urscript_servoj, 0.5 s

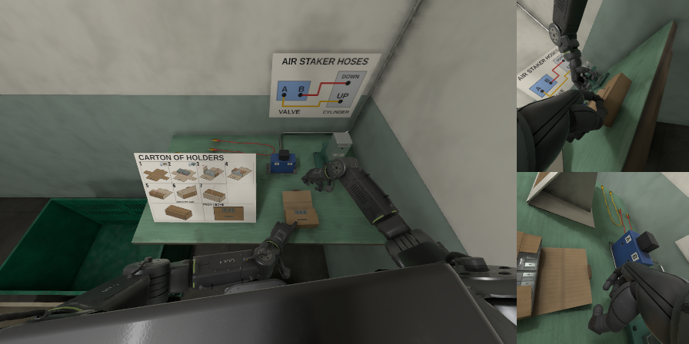R joints 14 34 -19 81 52 -63 -36, 491 -286 61, -12 -10 -99, 74 66 -16, 16, tips 14 18 91, 14 58 92, 5 36 62, -8 34 55, -18 33 50. L joints 22 11 -93 85 -40 -45 76, 325 -142 25, 33 -20 -92, -66 65 -38, 0, tips 28 -66 79, 24 -93 102, 4 -34 54, -8 -32 49, -18 -32 46. Torso joints 880. Base. Camera 124 -10 740, 57 -7 -82, -12 -99 0
servoj([0.2497, 0.5895, -0.3249, 1.4076, 0.9139, -1.0985, -0.6303]) # right
rq_move(203) # right
set_thumb([0.014, 0.018, 0.091]) # right
set_index([0.014, 0.058, 0.092]) # right
set_middle([0.005, 0.036, 0.062]) # right
set_ring([-0.008, 0.034, 0.055]) # right
set_little([-0.018, 0.033, 0.050]) # right
servoj([0.3891, 0.1886, -1.6251, 1.4907, -0.6928, -0.7931, 1.3254]) # left
rq_move(255) # left
set_thumb([0.028, -0.066, 0.079]) # left
set_index([0.024, -0.093, 0.102]) # left
set_middle([0.004, -0.034, 0.054]) # left
set_ring([-0.008, -0.032, 0.049]) # left
set_little([-0.018, -0.032, 0.046]) # left
set_torso([0.880])
set_base([0.000, 0.000, 0.0000])

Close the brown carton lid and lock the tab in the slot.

servoj([0.2650, 0.5138, -0.3327, 1.1906, 0.9433, -0.9354, -0.7713]) # right
rq_move(210) # right
set_thumb([0.015, 0.021, 0.090]) # right
set_middle([0.005, 0.036, 0.063]) # right
set_ring([-0.008, 0.034, 0.056]) # right
set_little([-0.017, 0.033, 0.050]) # right
servoj([0.3928, 0.1838, -1.6280, 1.4829, -0.6701, -0.7964, 1.3108]) # left
set_thumb([0.028, -0.065, 0.079]) # left
set_index([0.023, -0.083, 0.104]) # left
set_base([0.000, 0.000, 0.0002])
